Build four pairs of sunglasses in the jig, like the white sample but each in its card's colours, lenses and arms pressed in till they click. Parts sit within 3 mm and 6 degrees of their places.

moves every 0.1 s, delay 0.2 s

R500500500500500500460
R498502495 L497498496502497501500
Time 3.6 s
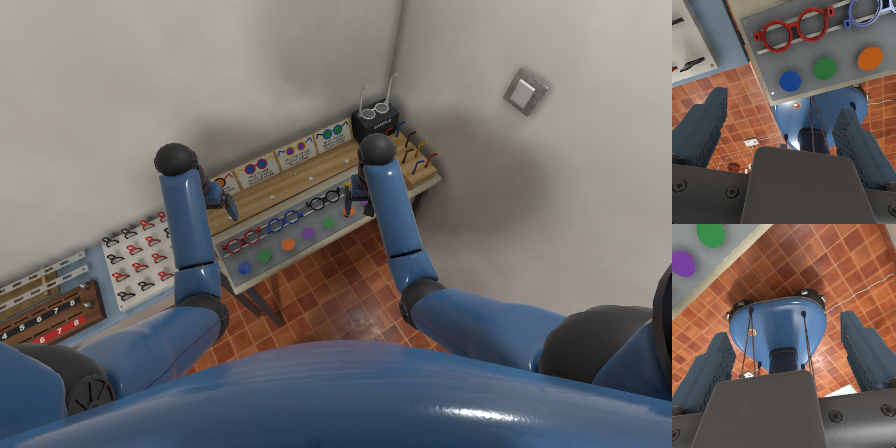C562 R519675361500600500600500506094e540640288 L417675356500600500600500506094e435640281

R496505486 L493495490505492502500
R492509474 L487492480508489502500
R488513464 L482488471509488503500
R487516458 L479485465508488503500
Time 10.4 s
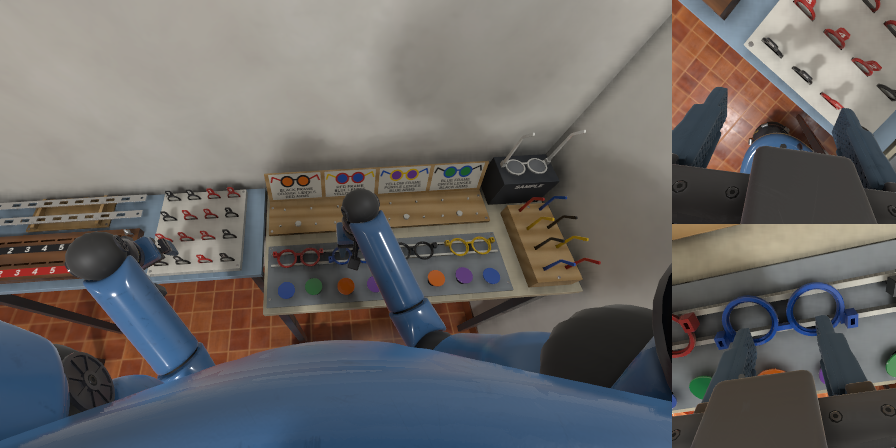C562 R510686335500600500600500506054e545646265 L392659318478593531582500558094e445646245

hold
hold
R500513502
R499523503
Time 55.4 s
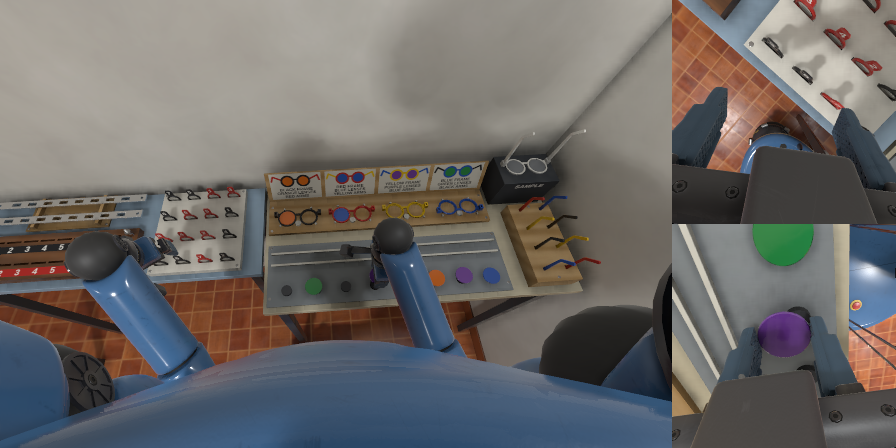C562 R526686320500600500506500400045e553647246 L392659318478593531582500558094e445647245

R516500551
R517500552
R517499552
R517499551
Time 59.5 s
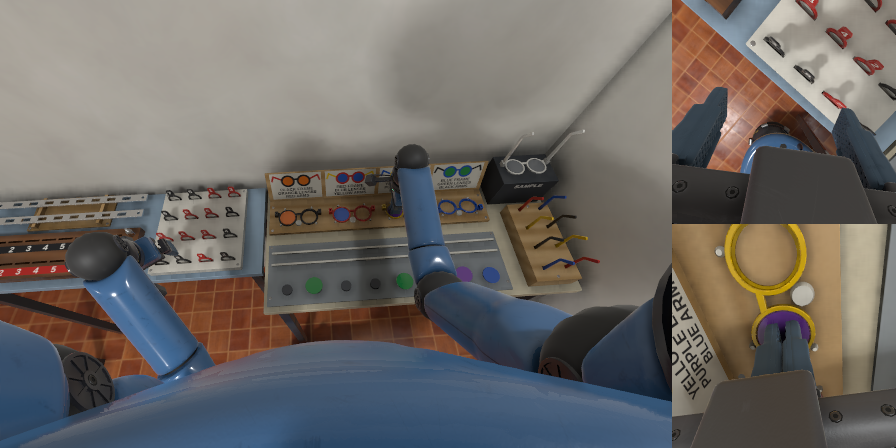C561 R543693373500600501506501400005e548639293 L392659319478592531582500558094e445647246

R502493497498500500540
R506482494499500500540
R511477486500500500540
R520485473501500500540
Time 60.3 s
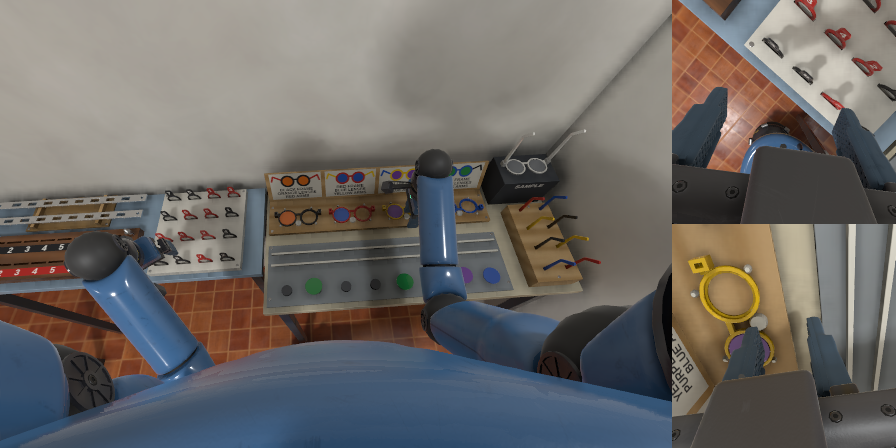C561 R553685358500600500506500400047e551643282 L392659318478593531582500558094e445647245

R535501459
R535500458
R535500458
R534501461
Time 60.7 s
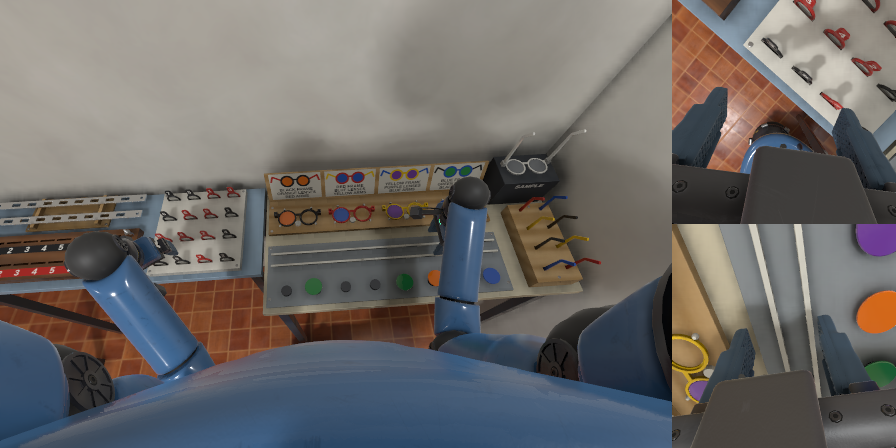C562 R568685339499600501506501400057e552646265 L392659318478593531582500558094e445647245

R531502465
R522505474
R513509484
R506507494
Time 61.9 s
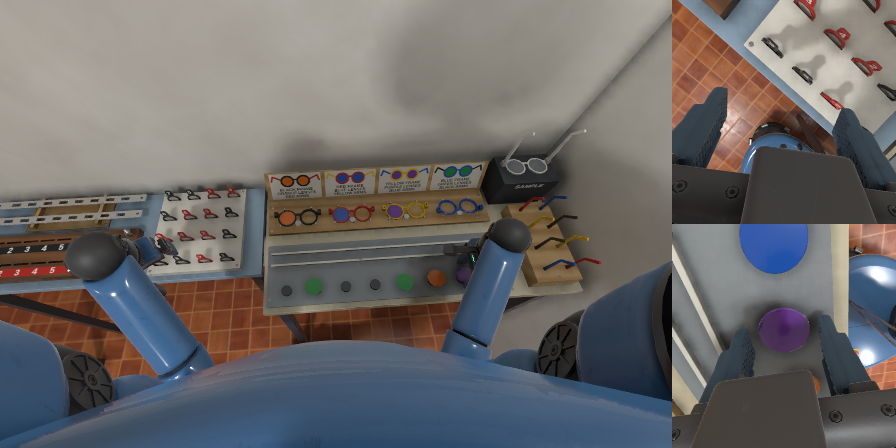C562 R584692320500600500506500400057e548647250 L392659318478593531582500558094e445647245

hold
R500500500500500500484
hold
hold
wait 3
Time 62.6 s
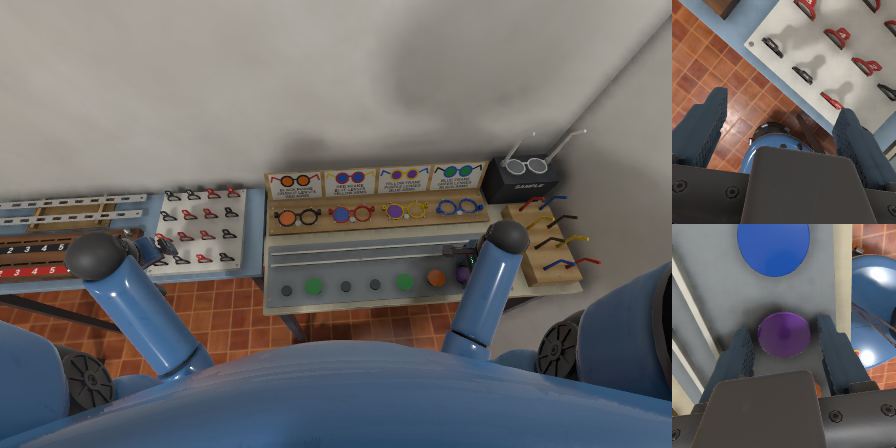C562 R584693320500600500506500400050e548647250 L392659318478593531582500558094e445647245

R500498500
R499488501500500500495
R498479504
R493480514
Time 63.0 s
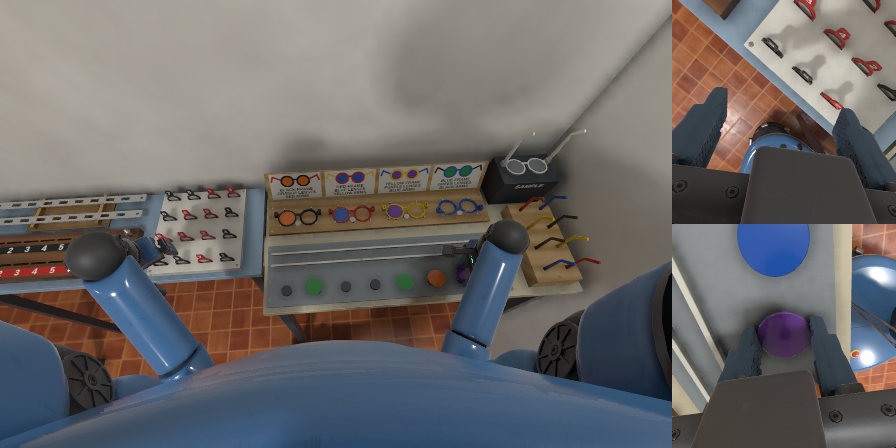C562 R584693320500600500506500400045e548647250 L392659318478593531582500558094e445647245

R487487525
R481494537
R478499544
R476500547
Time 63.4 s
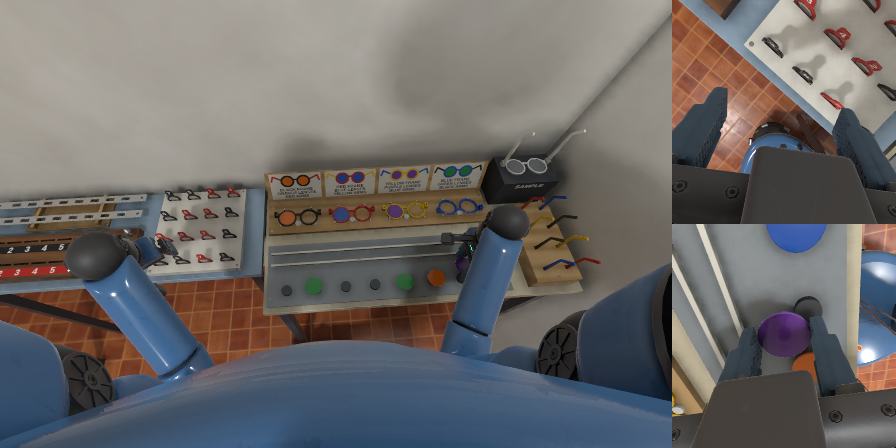C562 R581685327500600500506500400045e551647256 L392659318478593531582500558094e445647245

R476500548
R476500548
R476499547
R477499545
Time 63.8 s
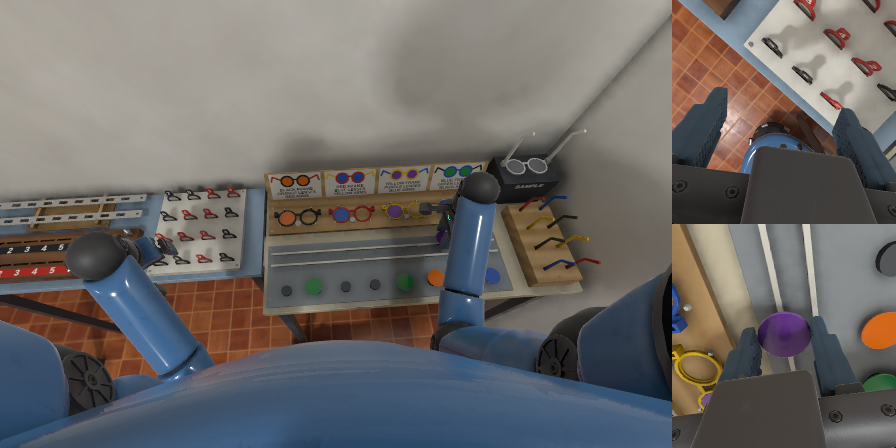C562 R571685347500600500506500400045e554645271 L392659318478593531582500558094e445647245

R479501541
R484503531
R490505519
R496504509
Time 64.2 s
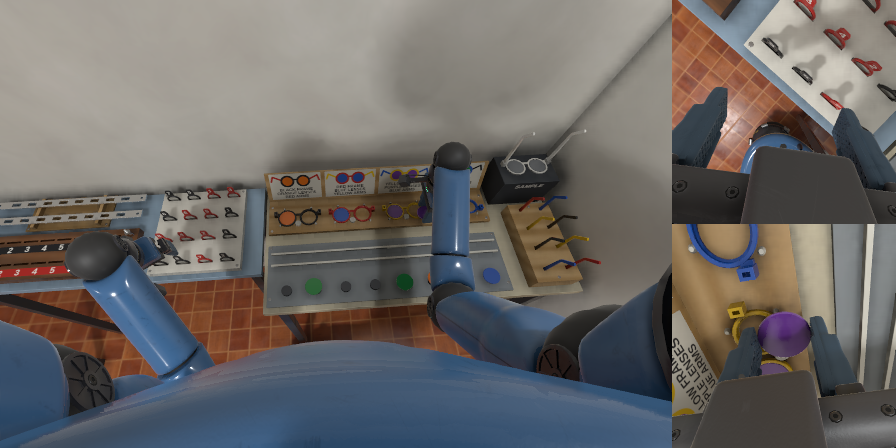C562 R561685367500600500506500400045e554640288 L392659318478593531582500558094e445647245

hold
hold
hold
R500507499
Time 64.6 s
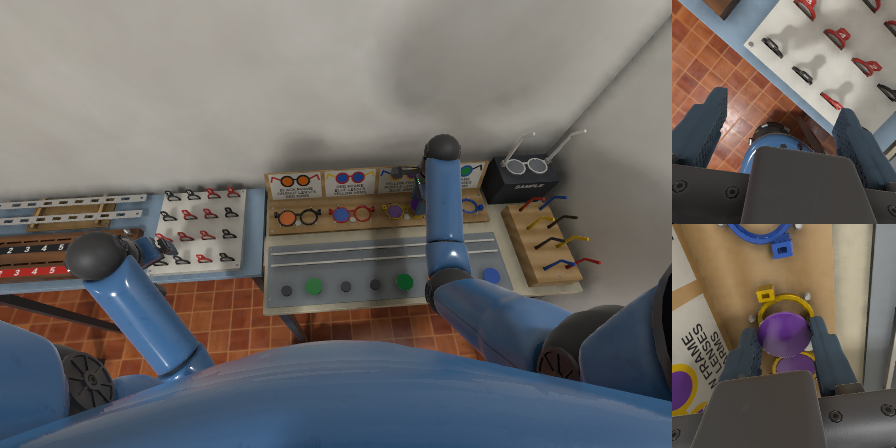C562 R558686372500600500506500400045e553638293 L392659318478593531582500558094e445647245

R500514498
R500513498
R500508500
R500505500
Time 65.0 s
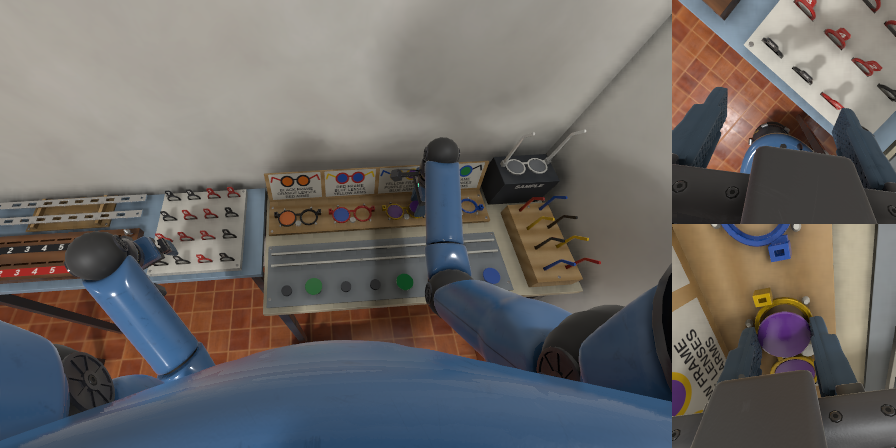C562 R559690372500600500506500400045e553638292 L392659318478593531582500558094e445647245

R500503500500500500510
R500501500500500500505
hold
hold
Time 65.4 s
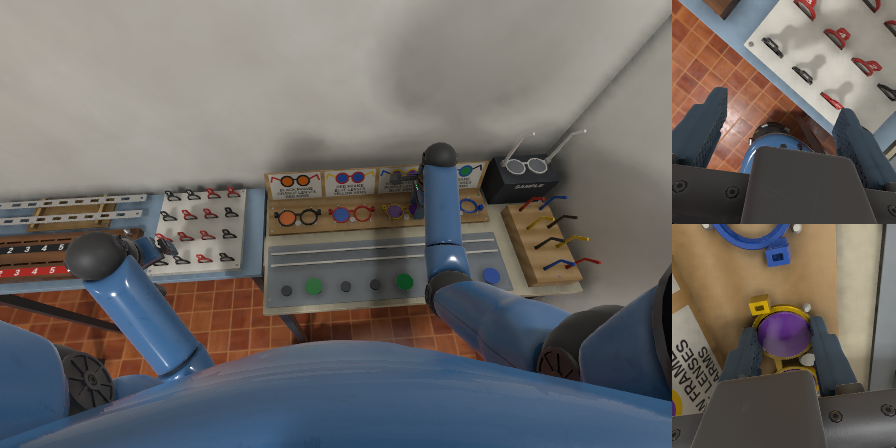C562 R559692372500600500506500400045e553638292 L392659318478593531582500558094e445647245

hold
hold
hold
R500498500
R500495499500500500460
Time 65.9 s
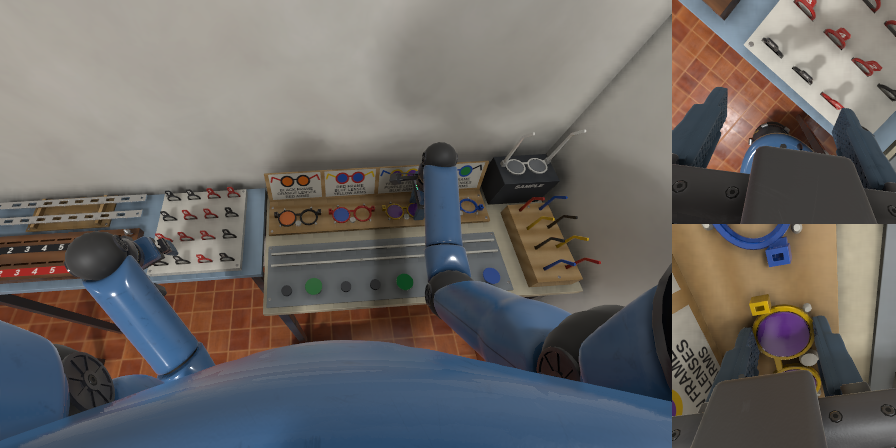C562 R559692372500600500506500400050e553638292 L392659318478593531582500558094e445647245

R500496499500500500460
R500499500500500500460
hold
R500499500500500500474
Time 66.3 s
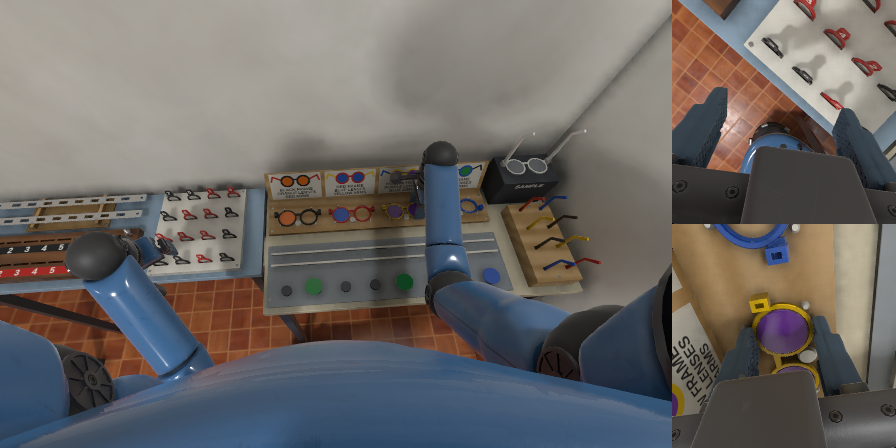C562 R559691371500600500506500400041e553639292 L392659318478593531582500558094e445647245

hold
R500500500
hold
hold
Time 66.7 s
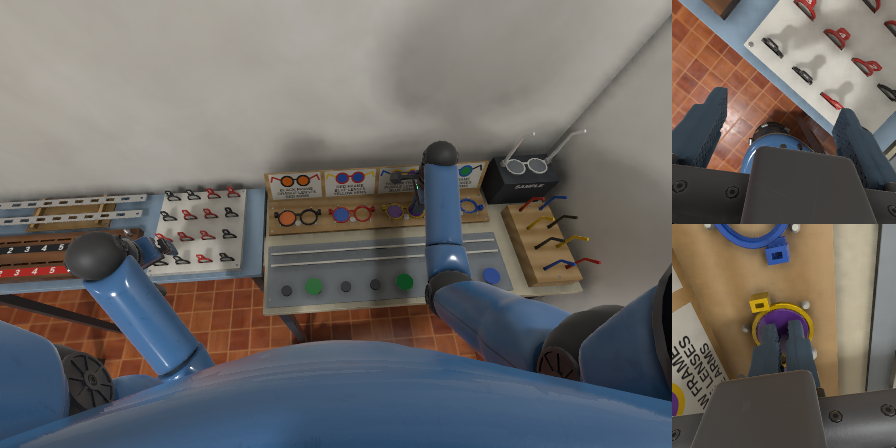C562 R559691371500600500506500400009e553638292 L392659318478593531582500558094e445647245

R500503500
R500507500
R500510499
R500512499
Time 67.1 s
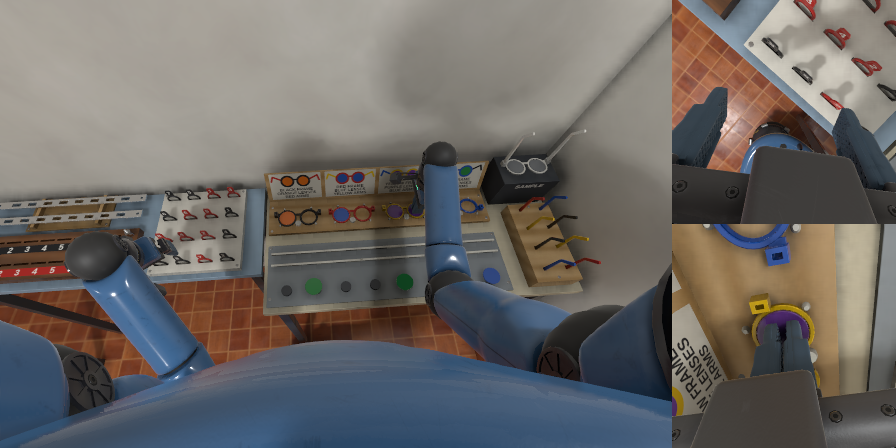C562 R559692371500600500506500400006e553638292 L392659318478593531582500558094e445647245

R500516498
R500518498
R500519498
hold
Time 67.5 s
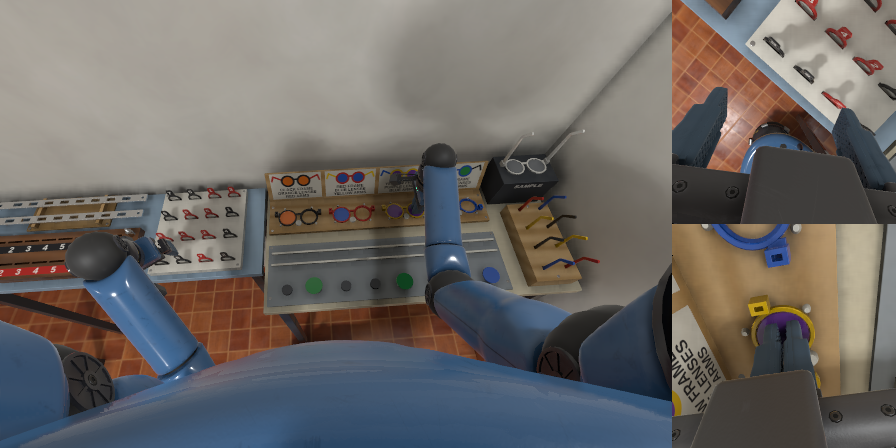C561 R559693373500600501506501400006e553638294 L392659319478592531582500558094e445647246

hold
R500505498
R500493497498500500540
R501482491499500500540
R502476482501500500540
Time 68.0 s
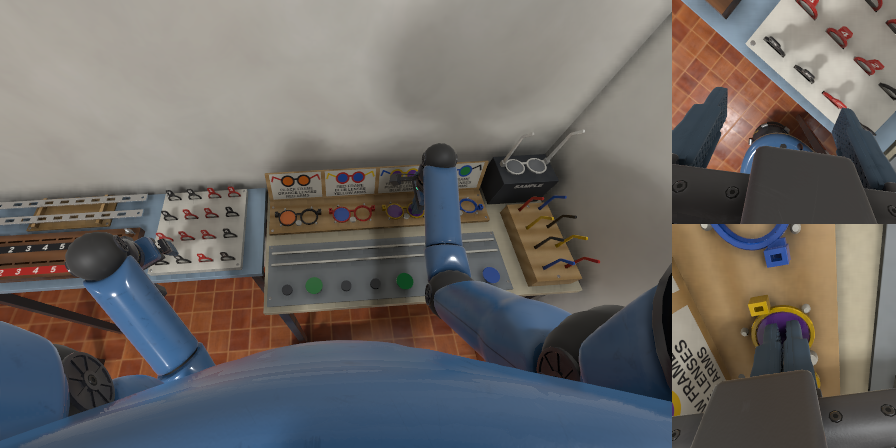C562 R559692371500600500506500400006e553639292 L392659318478593531582500558094e445647245

R504484466500500500540
R506494454500500500540
R508499449500500500529
R508501447
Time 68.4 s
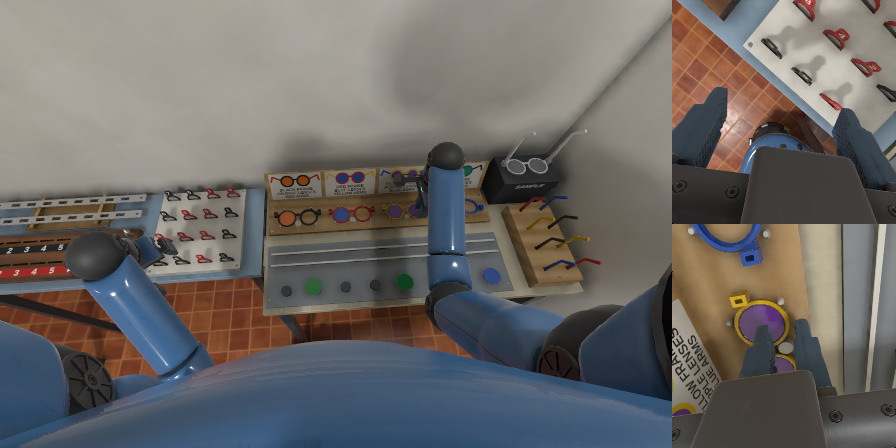C562 R560685363500600500506500400028e553641285 L392659318478593531582500558094e445647245

R508501447
R508501446
R507500448
R506501453
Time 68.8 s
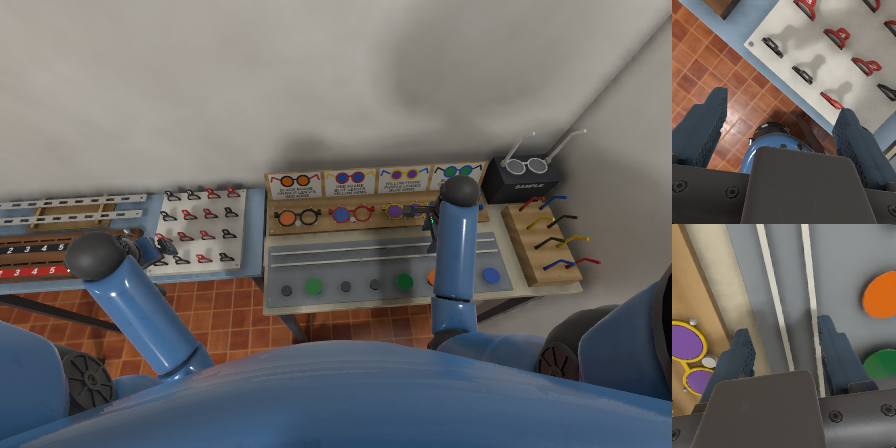C562 R563685340500600501506501400057e551646263 L392659318478593531582500558094e444647245

R504506466
R503510480
R502507492
hold
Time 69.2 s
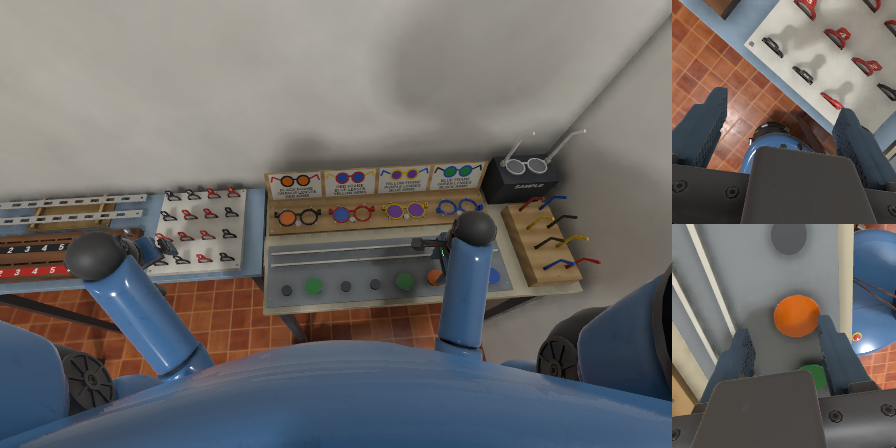C562 R565686321500600501506501400057e548646245 L392659318478593531582500558094e445647245

hold
hold
R499507499
R499514500
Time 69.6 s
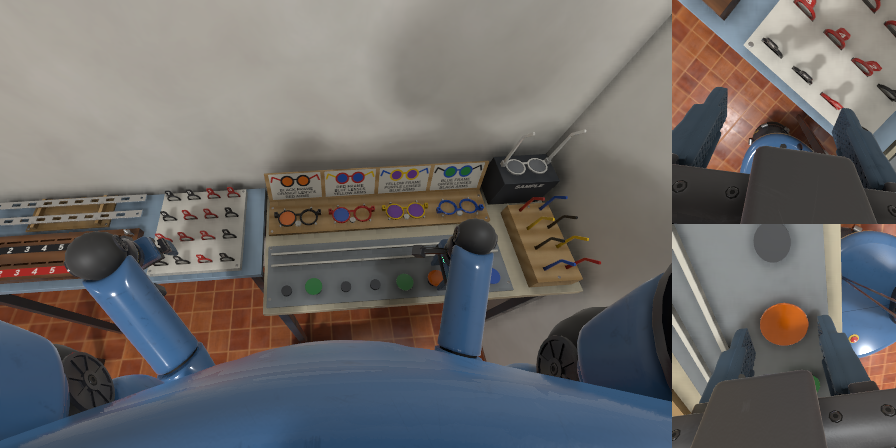C562 R566688318500600500506500400057e547646242 L392659318478593531582500558094e445647245

R500513500
R500507500
R500503500
hold
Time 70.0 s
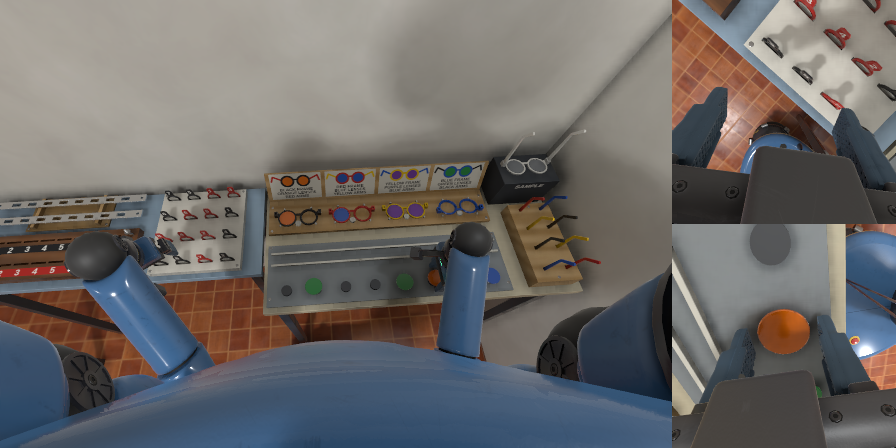C562 R565692318500600500506500400057e547646242 L392659318478593531582500558094e445647245

hold
R500500500500500500484
hold
hold
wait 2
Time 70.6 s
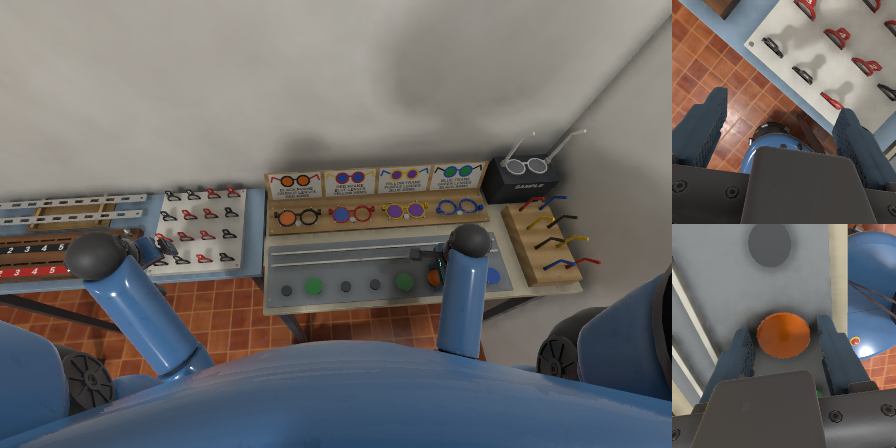C562 R565693318500600500506500400057e547646241 L392659318478593531582500558094e445647245

hold
R500497500
R499488501500500500495
R496480502
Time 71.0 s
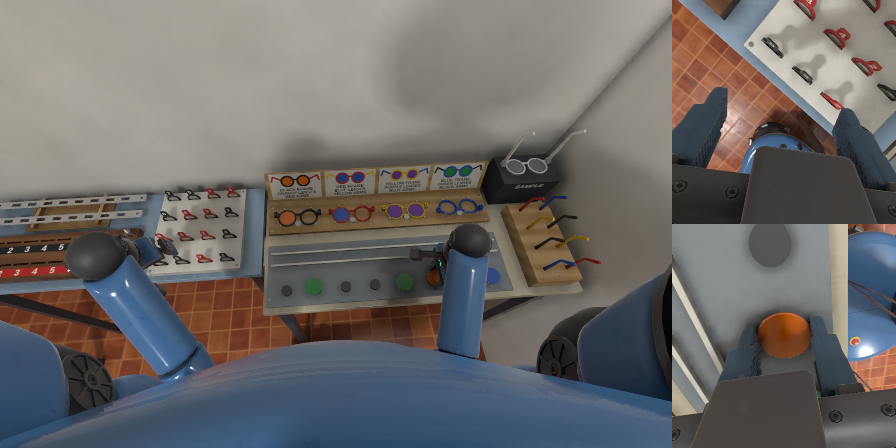C562 R565693318500600500506500400045e547646241 L392659318478593531582500558094e445647245

R487481507
R477487512
R467493518
R459498523
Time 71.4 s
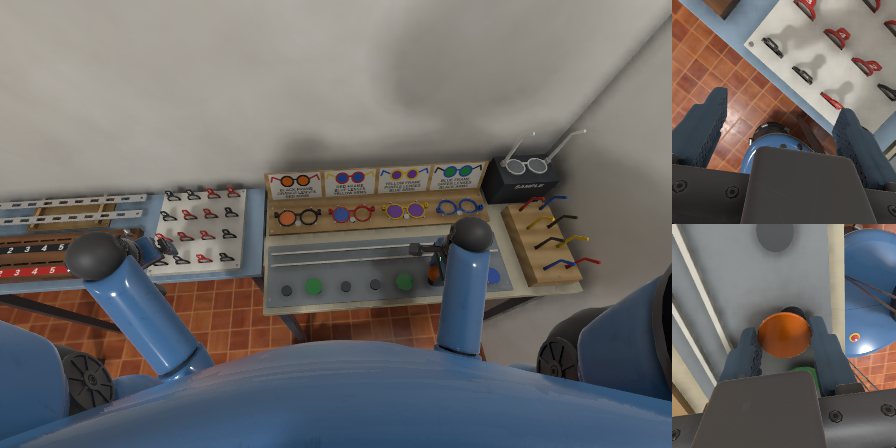C562 R561686321501600500506500400045e549646245 L392659318478593531582500558094e445647245

R455500524
R455500524
R455500524
R455500525
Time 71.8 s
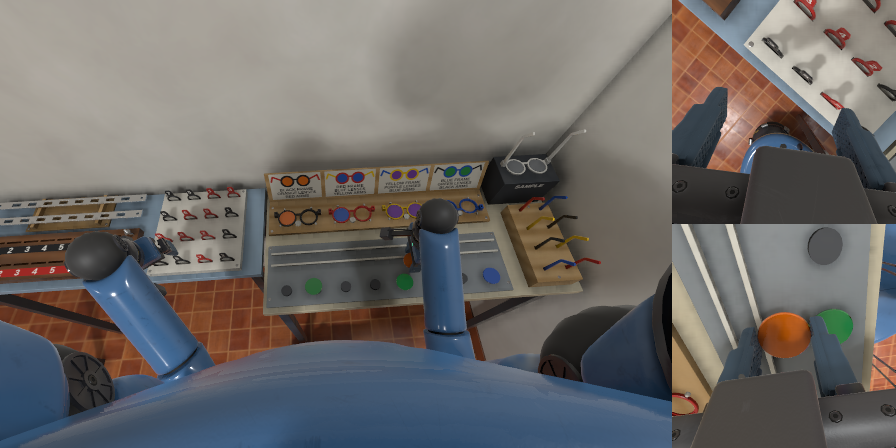C562 R546685329501600500506500400045e550647252 L392659318478593531582500558094e445647245

R455500525
R455500525
R455500525
R455500525
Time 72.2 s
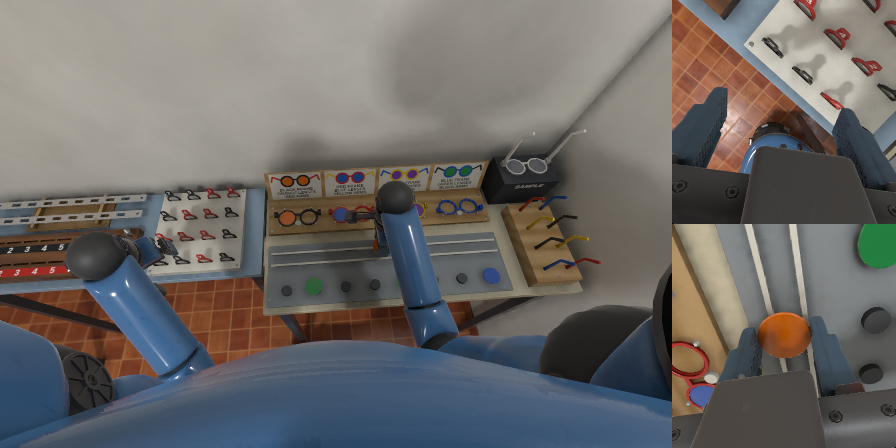C562 R526685340501600500506500400045e547646266 L392659318478593531582500558094e445647245

R455500525
R455500524
R455499524
R456499524
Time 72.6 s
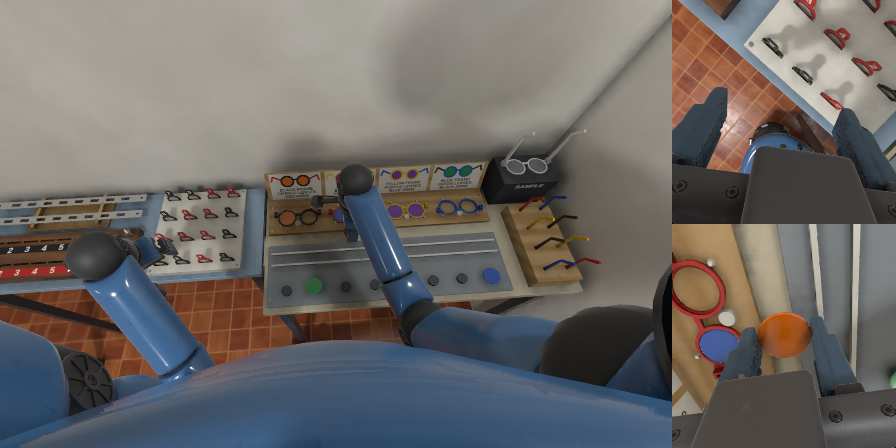C562 R506685351501600500506500400045e538642280 L392659318478593531582500558094e445647245

R458500524
R461501522
R471503515
R483505509
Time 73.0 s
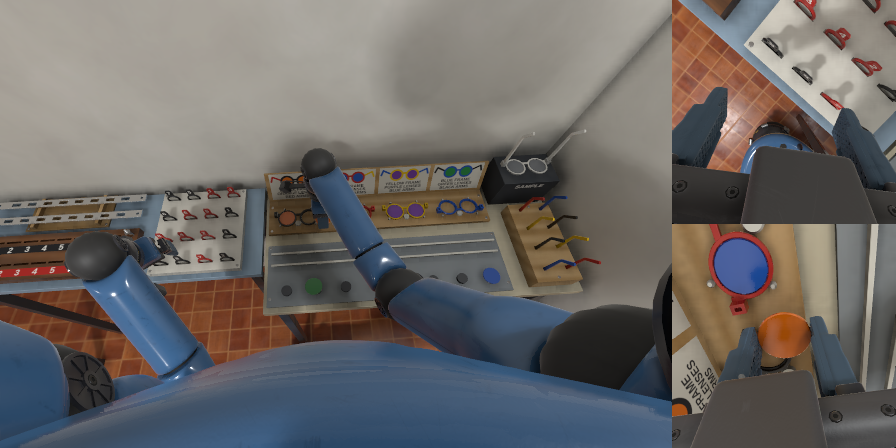C562 R487685362501600500506499400045e527634294 L392659318478593531582500558094e445647245

R493504504
hold
hold
hold
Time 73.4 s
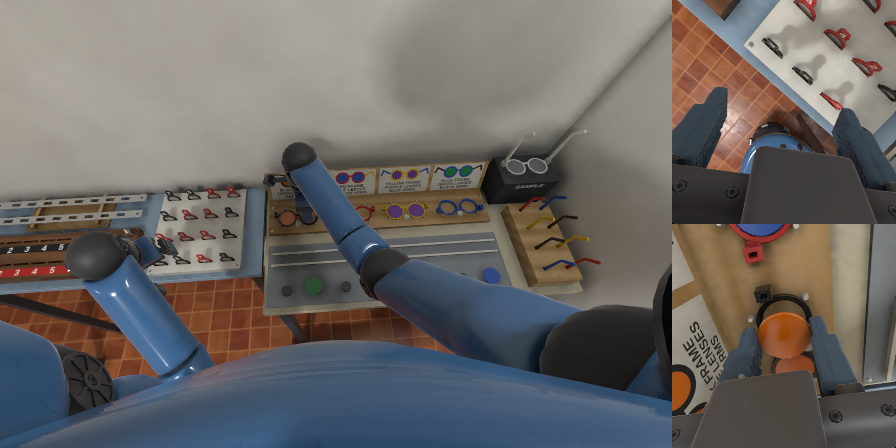C562 R478687367500600500506500400045e521629299 L392659318478593531582500558094e445647245

R500507500
R500513500
R500512500
R500508500
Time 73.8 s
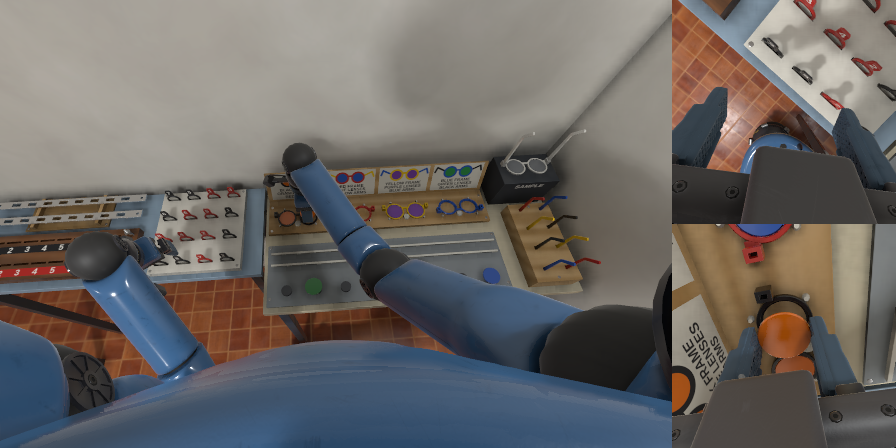C562 R478689367500600500506500400045e521629299 L392659318478593531582500558094e445647245

R501505499
R501503499500500500510
R500501500500500500505
hold
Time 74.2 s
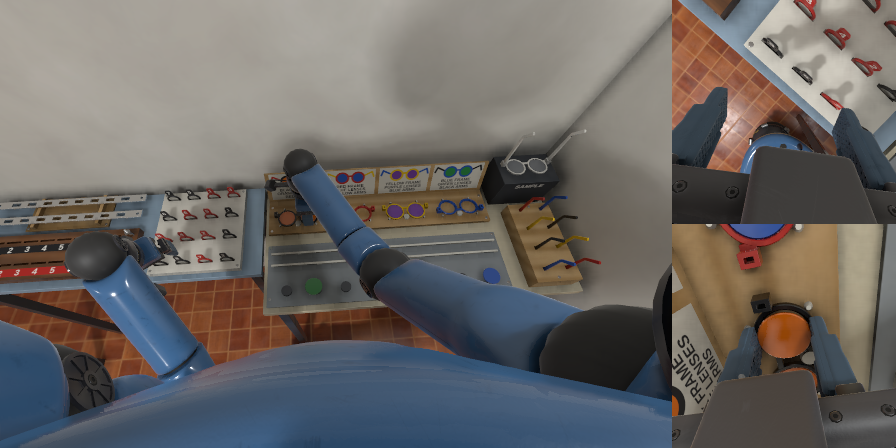C562 R478692367500600500506500400045e521629299 L392659318478593531582500558094e445647245

hold
hold
hold
hold
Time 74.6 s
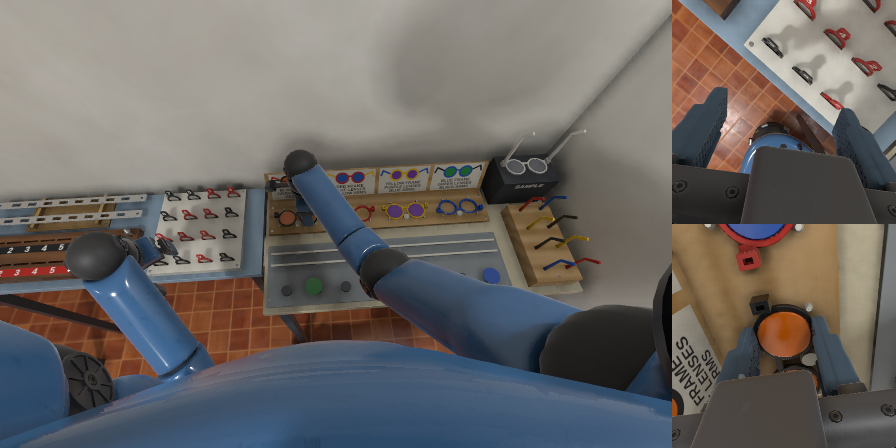C562 R478692367500600500506500400054e521629300 L392659318478593531582500558094e445647245

R501498500
R501495500500500500460
R500496500500500500460
R500498500500500500472
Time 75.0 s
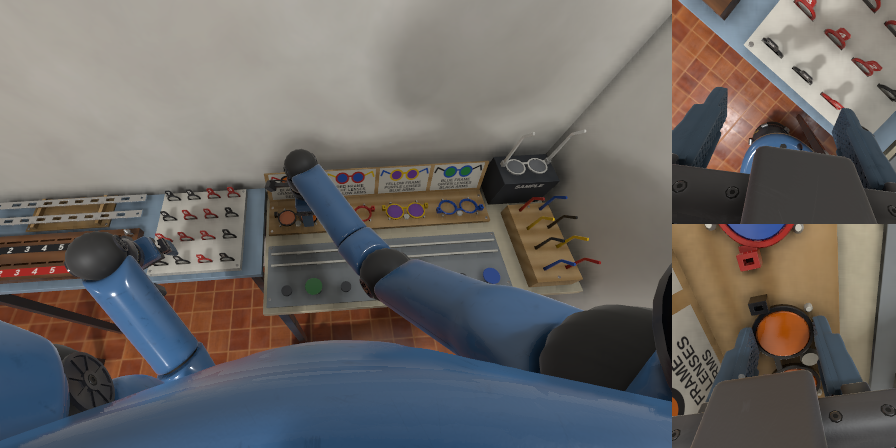C562 R478692367500600500506500400043e521629299 L392659318478593531582500558094e445647245

hold
hold
hold
R500501499
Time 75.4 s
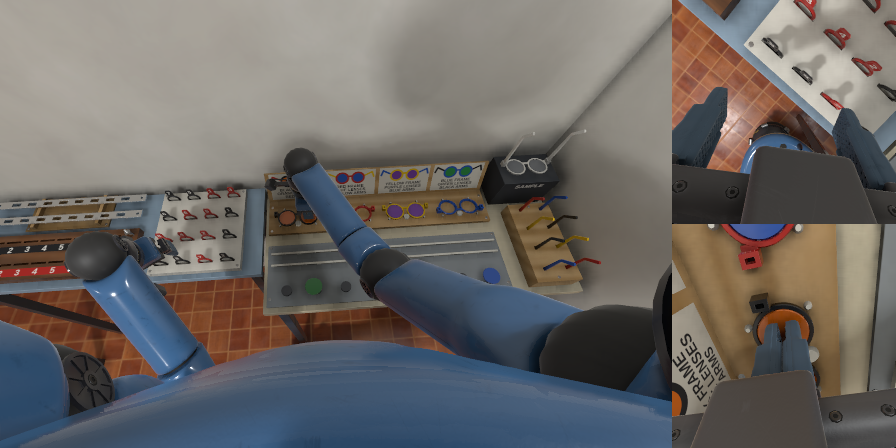C562 R478691367500600500506500400005e521629299 L392659318478593531582500558094e445647245

R500504499
R500507500
R500508500
R500511499
R500515498
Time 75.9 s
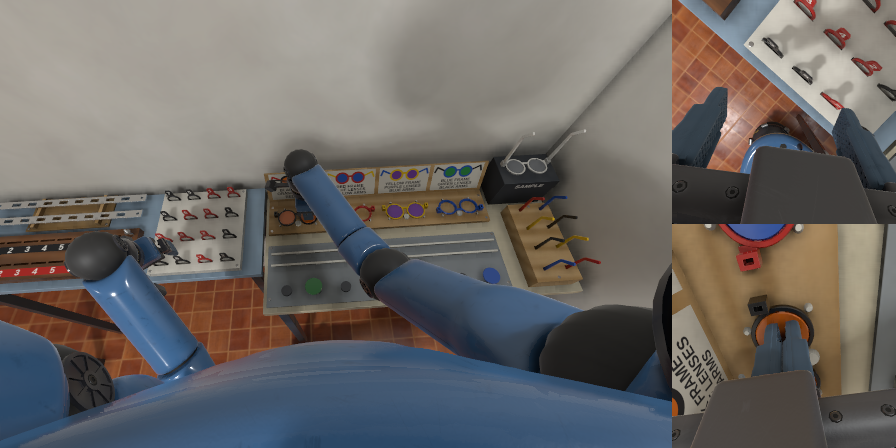C562 R478692367500600500506500400005e521629300 L392659318478593531582500558094e445647245

R501517498
R501518498
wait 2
R500504498
R501492497499500500540
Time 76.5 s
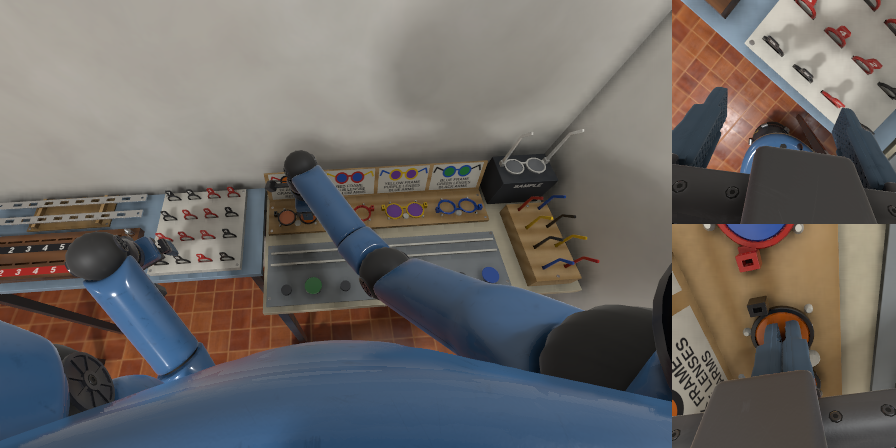C561 R477693368500600501506501400005e520629301 L392659319478592531582500558094e444647246

R501482492499500500540
R502477481500500500540
R504484466500500500540
R505494454500500500533
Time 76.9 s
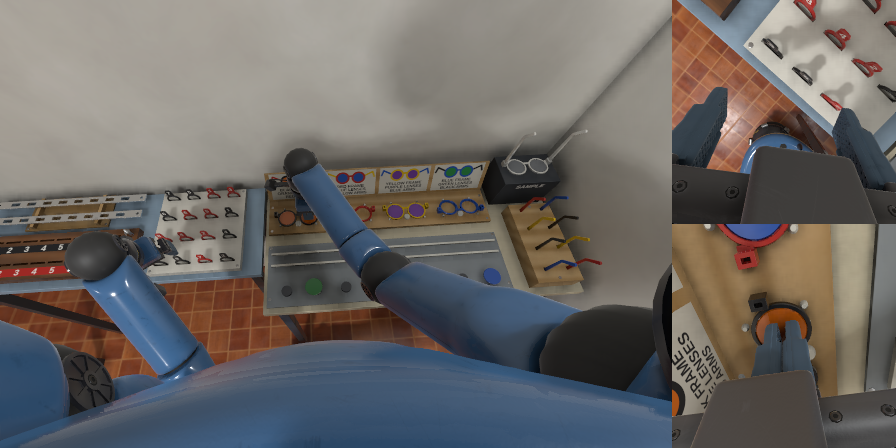C562 R478689364500600500506500400009e522630297 L392659318478593531582500558094e445647244

R505500449
R506501447
R506501446
R506500446
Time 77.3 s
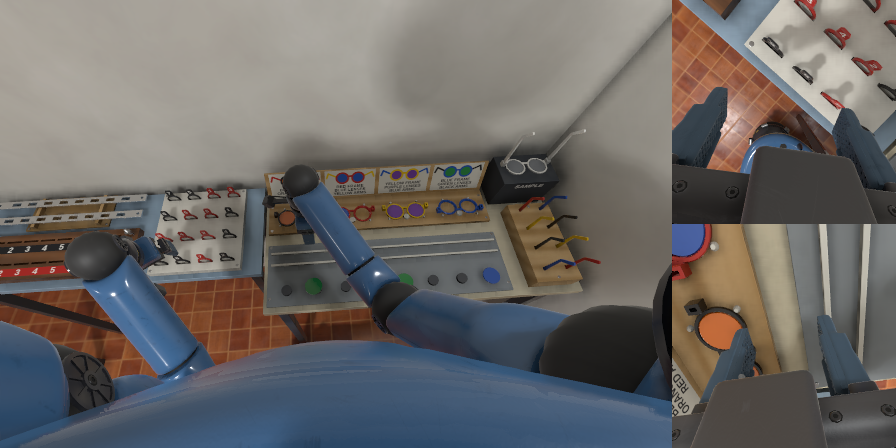C562 R480685347500600500506500400056e527639284 L392659318478593531582500558094e444647245

R506500448
R505502453
R503506466
R502509480
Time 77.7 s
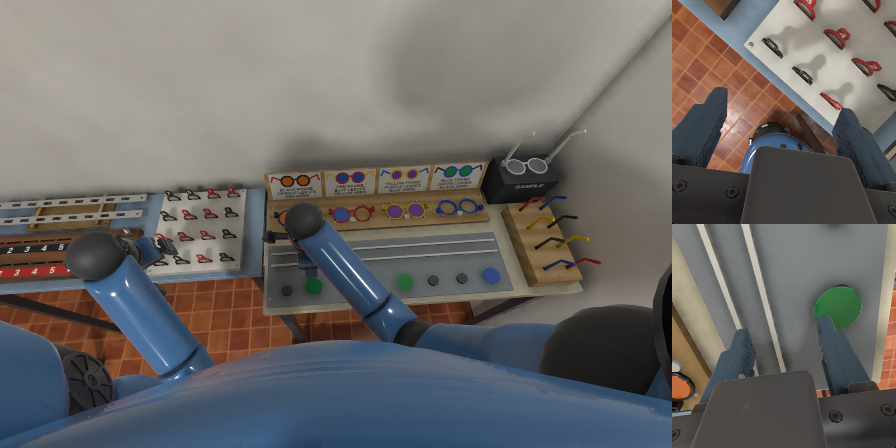C562 R482685324500600500506500400056e536645268 L392659318478593531582500558094e445647245

R501507492
hold
hold
hold
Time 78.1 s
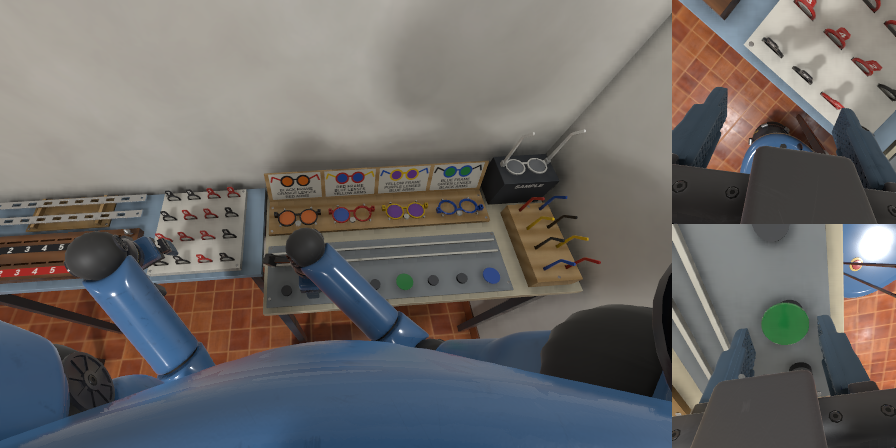C562 R483688314500600500506500400056e541646262 L392659318478593531582500558094e445647245

R500507499
R499514499
R499512499
R500507500
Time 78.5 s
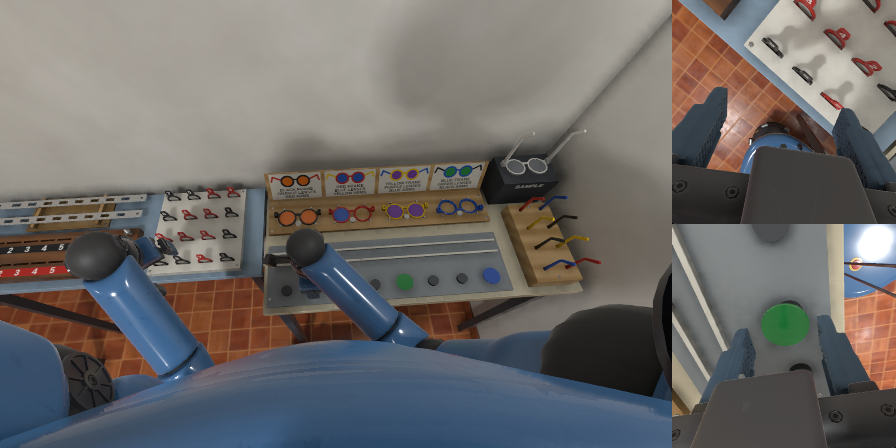C562 R483689314500600500506500400056e541646262 L392659318478593531582500558094e445647245

R500503500
hold
hold
R500500500500500500484
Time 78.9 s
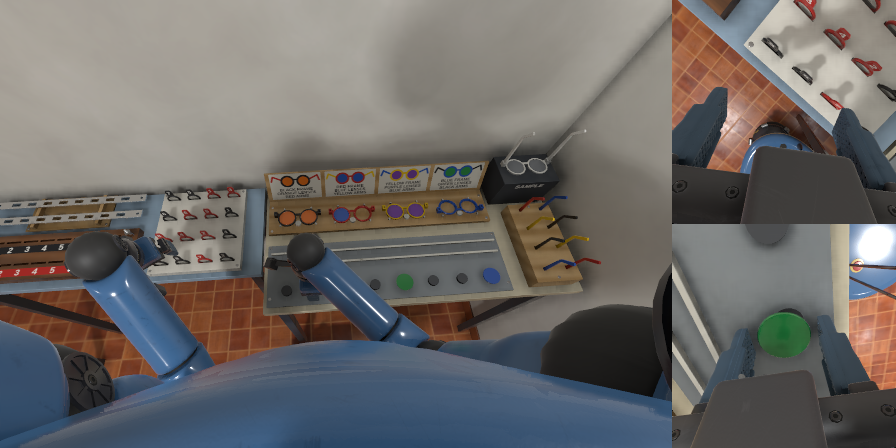C562 R483693313500600500506500400056e542646261 L392659318478593531582500558094e445647245

hold
hold
hold
hold
hold
